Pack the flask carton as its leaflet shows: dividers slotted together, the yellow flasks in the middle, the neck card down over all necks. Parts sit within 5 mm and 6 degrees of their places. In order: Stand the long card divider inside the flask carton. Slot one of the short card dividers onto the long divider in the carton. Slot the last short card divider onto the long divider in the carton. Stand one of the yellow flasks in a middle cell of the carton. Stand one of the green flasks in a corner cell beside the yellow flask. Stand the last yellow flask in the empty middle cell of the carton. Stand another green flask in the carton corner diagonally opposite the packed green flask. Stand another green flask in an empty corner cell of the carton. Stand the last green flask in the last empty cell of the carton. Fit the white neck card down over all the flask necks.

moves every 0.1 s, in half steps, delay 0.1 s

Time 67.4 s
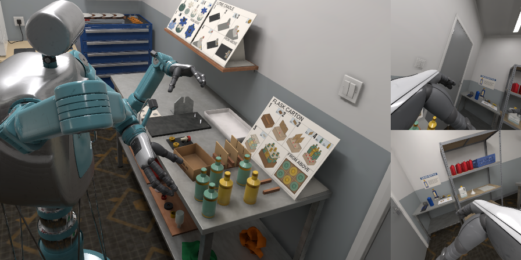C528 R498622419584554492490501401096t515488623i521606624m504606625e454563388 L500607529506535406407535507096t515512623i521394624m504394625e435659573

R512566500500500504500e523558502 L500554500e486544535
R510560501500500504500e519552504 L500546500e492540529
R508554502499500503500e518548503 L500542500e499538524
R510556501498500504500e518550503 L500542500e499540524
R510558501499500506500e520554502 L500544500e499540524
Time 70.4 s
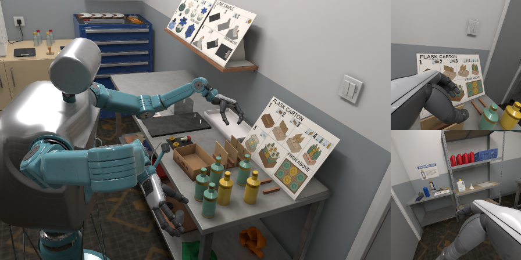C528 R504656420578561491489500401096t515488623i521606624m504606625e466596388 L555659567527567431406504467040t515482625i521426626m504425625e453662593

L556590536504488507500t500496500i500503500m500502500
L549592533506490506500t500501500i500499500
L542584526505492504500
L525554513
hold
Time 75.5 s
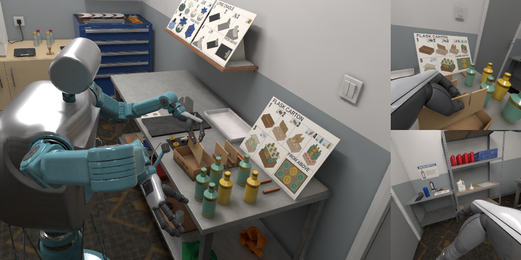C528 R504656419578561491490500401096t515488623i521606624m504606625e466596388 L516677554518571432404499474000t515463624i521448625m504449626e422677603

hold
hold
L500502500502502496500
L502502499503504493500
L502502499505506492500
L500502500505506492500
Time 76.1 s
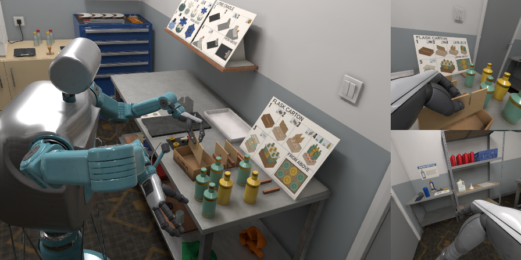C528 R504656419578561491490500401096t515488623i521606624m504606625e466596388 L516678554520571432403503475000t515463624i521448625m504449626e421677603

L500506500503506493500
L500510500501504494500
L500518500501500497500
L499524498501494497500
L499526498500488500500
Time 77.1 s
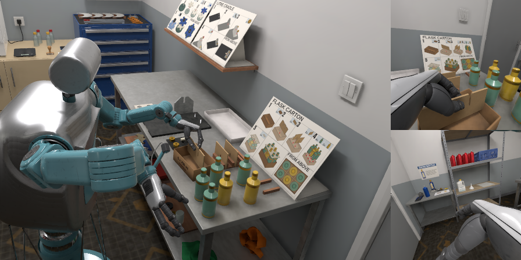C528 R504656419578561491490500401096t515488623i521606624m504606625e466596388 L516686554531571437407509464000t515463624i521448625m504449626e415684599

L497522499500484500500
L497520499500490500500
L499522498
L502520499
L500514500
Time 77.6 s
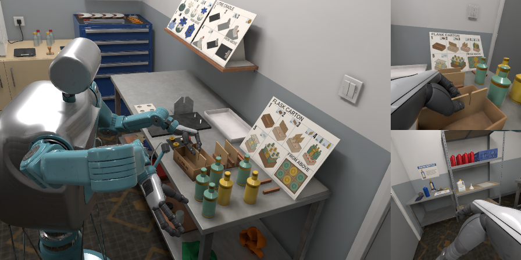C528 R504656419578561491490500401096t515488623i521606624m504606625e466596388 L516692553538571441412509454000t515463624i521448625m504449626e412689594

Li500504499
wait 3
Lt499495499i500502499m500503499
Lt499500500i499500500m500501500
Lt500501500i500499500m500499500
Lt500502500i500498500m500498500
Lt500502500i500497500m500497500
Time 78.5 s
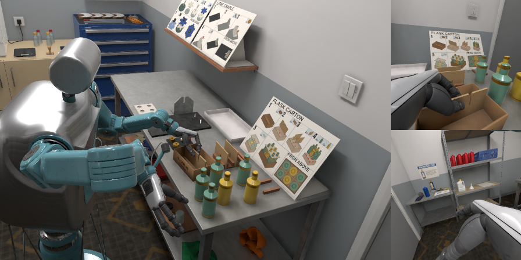C528 R504656419578561491490500401096t515488623i521606624m504606625e466596388 L516694553538571441412509454001t515464625i520446625m504448626e411689594

Lt500503500i500497500m500497500
Lt500504500i500494500m500492500
Lt500502500m500493499
hold
Lt500499500
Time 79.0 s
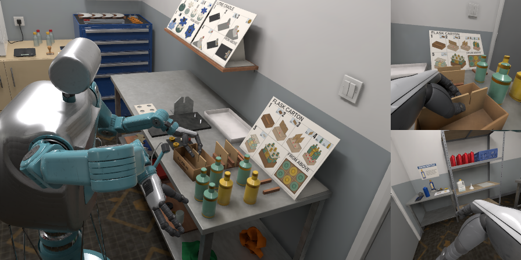C528 R504656419578561491490500401096t515488623i521606624m504606625e466596388 L516694553538571441412509454012t515468625i521441625m504441626e411689593

hold
hold
L501470502t500505500i500495500m500495500
L508442505504500502500t500511500i500489500m500489500
L539444520514500510500t500512500i500488500m500489500
L573462537522502517500m500492500
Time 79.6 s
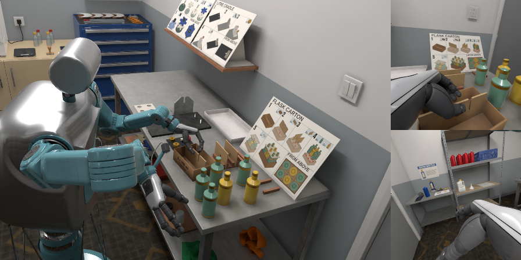C528 R504656420578561491490500401096t515488623i521606624m504606625e466596388 L516688554538572442412509454022t515471625i521435625m504434625e415687595

L594476547525504522500
L597484553525504522500
L597490553525502517500
L597494553524502516500
L592498549521502515500
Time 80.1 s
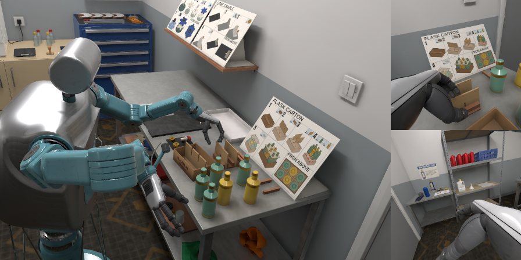C528 R504656419578561491489499401096t515488623i521606624m504606625e466596388 L538682566522588458410503457038t515480625i521427625m504427625e442673594

L579498543516500511500
L548500527510500505500
L518500510
L503502501
hold
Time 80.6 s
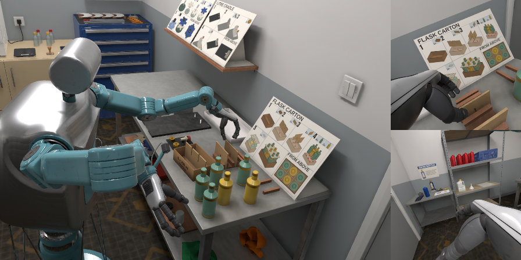C528 R504656419578561491489500401096t515488623i521606624m504606625e466596388 L554682575514594469409499459038t515480625i521426625m504427625e457661588

hold
hold
hold
hold
L501528497500498500500t500495500i500502500m500502500
L501552497t500493500i500505500m500505500
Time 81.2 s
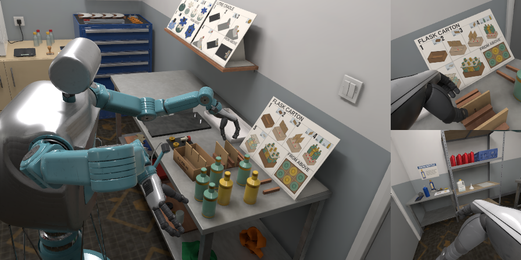C528 R504656419578561491490500401096t515488623i521606624m504606625e466596388 L554682575514594469409500458038t515480625i521426625m504427625e456662588

L499554498
L499538498t500494500i500505500m500505500
L499520498t500495500i500505500m500505500
Lt500495500i500505500m500505500
Lt500495500i500505500m500505500
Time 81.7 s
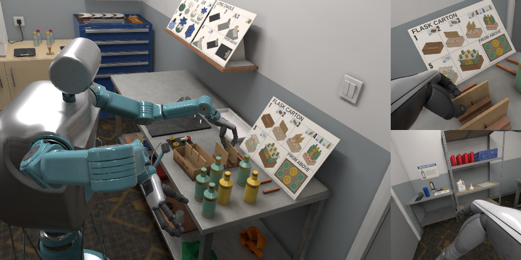C528 R504656419578561491490500401096t515488623i521606624m504606625e466596388 L554692575514594469409500458021t515470625i521434625m504434625e454666587

Lt500495500i500505500m500505500
Lt500495500i500505500m500505500
Lt500495500i500505500m500505500
Lt500495500i500505500m500505500
Lt500495500i500505500m500505500
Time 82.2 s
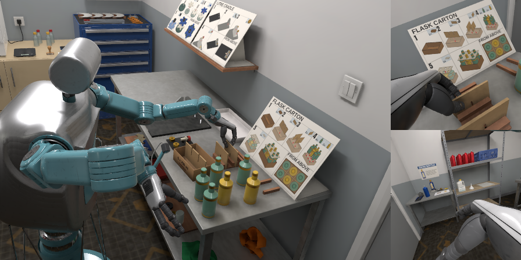C528 R504656419578561491490500401096t515488623i521606624m504606625e466596388 L554692575514594469409500458007t515463625i521441625m504441625e454666587

Lt500495500i500505500m500505500
Lt500498500i500506500m500505500
Lt500495498i500502499m500501499
Lt501490497i500504498m500501499
Lt501486495i500505497m501502498
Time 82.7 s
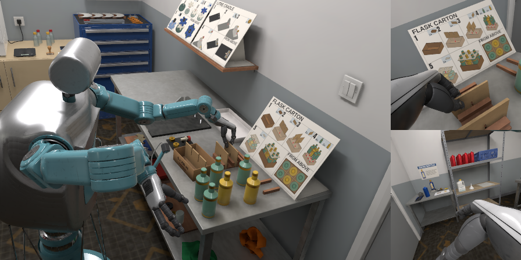C528 R504656419578561491490500401096t515488623i521606624m504606625e466596388 L554692575514594469409500458001t515461625i521446626m504445626e454666587

hold
L502496499i499508497m500505498
L502476499i499508497m500505498
L499450498
L492430495500512500500
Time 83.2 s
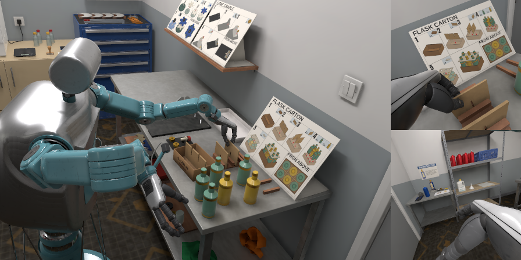C528 R504656420578561491490500401096t515488623i521606624m504606625e466596388 L554689574514594469409500458000t515459625i521445626m504445626e455666587

L486424490503524501500
L480428484503532501500
L477440482503536501500
L476452480501538502500
L475462478501538502500
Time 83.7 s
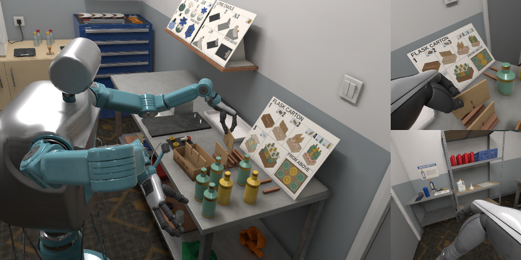C528 R504656419578561491490500401096t515488623i521606624m504606625e466596388 L549671571507595468402501481000t515459625i521445626m504445625e457658590

L473470477503538501500
L473476477503538501500
L473480477503538501500
L472484478503538501500
L472488478502536499500
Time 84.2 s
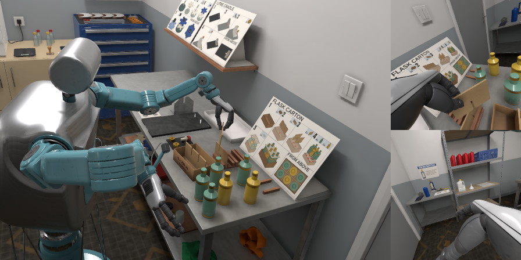C528 R504656419578561491490500401096t515488623i521606624m504606625e466596388 L542665565496595471401500516000t515459625i521445626m504445625e458654591

L473490477500536500500
L472494475501538502500
L472496475503538501500
L472500475502538499500
L472502475502538499500
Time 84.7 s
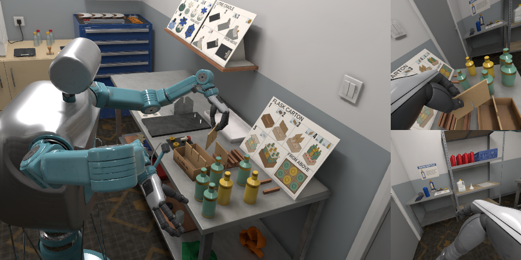C528 R504656419578561491490500401096t515488623i521606624m504606625e466596388 L534663559487596476412500548000t515459625i521445626m504445625e459653590

L473506477502536499500
L473510477502536499500
L473516477502538499500
L475520478502538499500
L478524481502534499500
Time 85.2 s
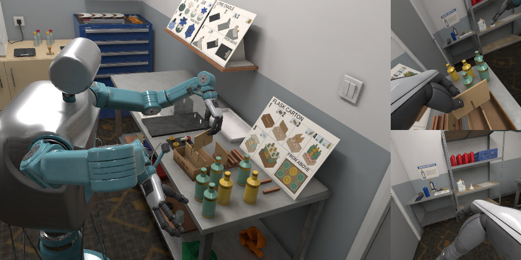C528 R504656419578561491490500401096t515488623i521606624m504606625e466596388 L527665553481597483433500575000t515459625i521445626m504445625e460654588

L480528484502530499500
L489520490500518500500
hold
L500500500
L500498500500500500500
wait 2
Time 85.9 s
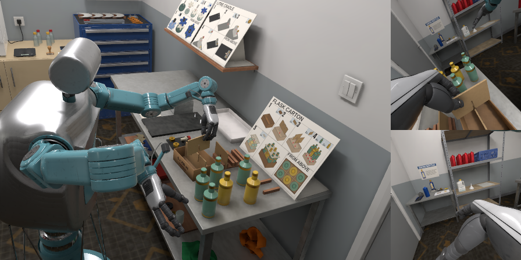C528 R504656419578561491490500401096t515488623i521606624m504606625e466596388 L523670550479597487448500585000t515459625i521445626m504445625e461655587

hold
L498502501498502497500
L498504504494504494500
L498508504492504495500
L498512504492502495500
L498522501
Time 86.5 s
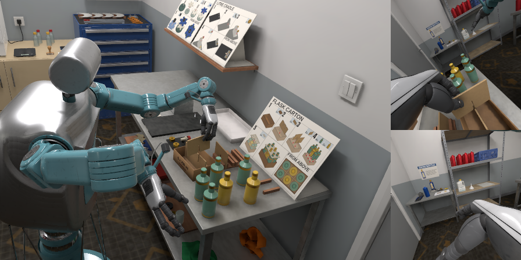C528 R504656420578561491490500401096t515488623i521606624m504606625e466596388 L523671550482597483450505586000t515459625i521445626m504445625e460657587

L501532502
L503534501
L503530501
L499518498
L497510495
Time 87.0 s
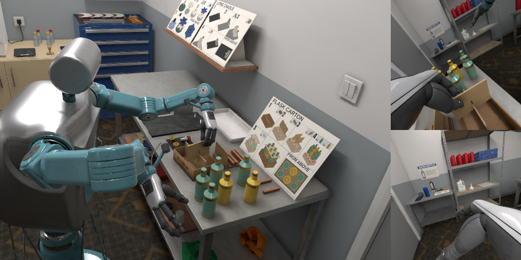C528 R504656419578561491490500401096t515488623i521606624m504606625e466596388 L523678551483597482450507586000t515459625i521445626m504445626e457661588

L497508495
L498510497498502501500
L501510497499502503500
L502510499498500504500
L504508500498500504500
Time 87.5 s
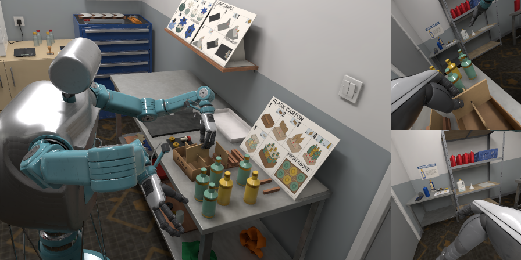C528 R504656420578561491490500401096t515488623i521606624m504606625e466596388 L523680550482597482450507587000t515459625i521445626m504445626e457662587

L506506501498500504500
L507504503498500504500
L505504504498500504500
L504504502496500505500
L506504501498500504500
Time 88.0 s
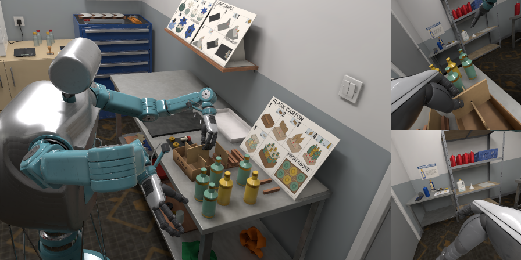C528 R504656419578561491490500401096t515488623i521606624m504606625e466596388 L524682550478595479450507586000t515459625i521445626m504445626e458661586

L506504501498500504500
L504504500
L503506498499500503500
L502510499
L501516502
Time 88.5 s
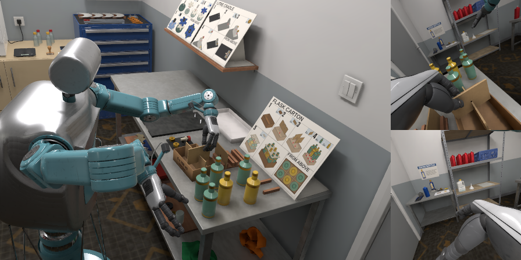C528 R504656419578561491490500401096t515488623i521606624m504606625e466596388 L525683550475594478450507586000t515459625i521445626m504445626e460660584

L501522502
L501534502498500501500
L500544500
L500538500
L500526500
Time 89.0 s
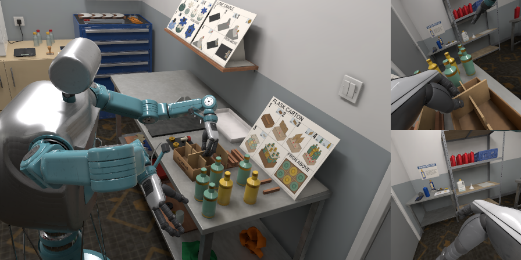C528 R504656420578561491490500401096t515488623i521606624m504606625e466596388 L525691550474594477450507586000t515459625i521445626m504445625e459662583

L500512500
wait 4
Lt501495499i500504499m500503499
Lt501500500i500501500m500501500
Lt500501500i500499500m500499500
Lt500501500i500498500m500498500
Lt500502500i500497500m500497500
Lt500502500i500497500m500497500
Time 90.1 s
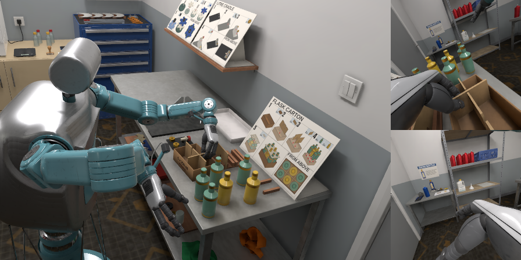C528 R504656419578561491490500401096t515488623i521606624m504606625e466596388 L525693550474594477450507586002t516461625i521443626m504444626e459664583

Lt500507500i500495500m500495500
Li500497500
Lm500498500
hold
hold
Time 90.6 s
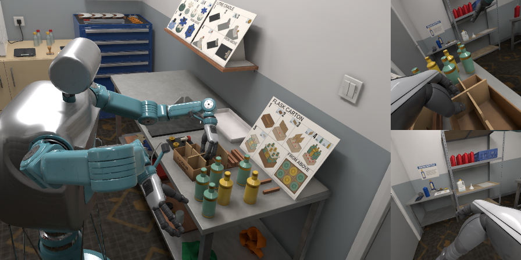C528 R504656419578561491490500401096t515488623i521606624m504606625e466596388 L525694550474594477450507586014t516468625i521439626m504438626e459664583

hold
Lt500499500
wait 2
L500474500500498500500t500504500i500496500m500496500
L501452502500494500500t500510500i500490500m500490500
L504454507501482502500t500512500i500489500m500489500e492490521
L506474510501470502500
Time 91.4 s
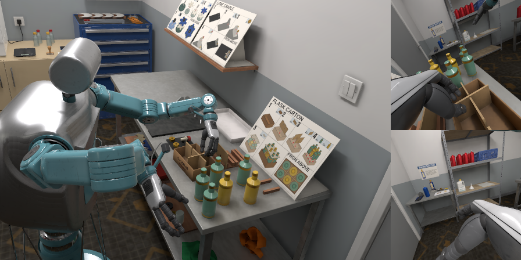C528 R504656419578561491490500401096t515488623i521606624m504606625e466596388 L525687550475594476447507585025t515473625i521433626m504433626e459662584

L509486514501464502500
L511490514501464502500
L511492514501464502500
L512494516500462500500
L512494516500462500500
